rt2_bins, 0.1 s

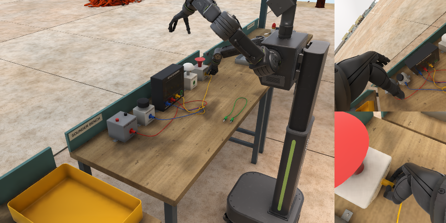R 645 -372 39, 40 46 -79, 1 -87 -50, 3, tips 15 28 90, 15 49 93, 6 37 53, -8 36 47, -18 35 43. L 525 211 537, 0 0 -100, -100 0 0, 81, tips 13 10 103, 18 -89 104, 3 -90 105, -11 -90 102, -24 -88 86. Base. Camera -291 1558 973, 49 -71 -50, -84 -55 -3

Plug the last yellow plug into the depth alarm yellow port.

0 128 128 128 128 128 128 255 128 128 128 128 128 128 128 128 128 128 128 128 128 128 128 128 128 128 128 128 128 0 128 128 128 128 128 128 128 128 128 128 128 128 128 128 128 128 128 128
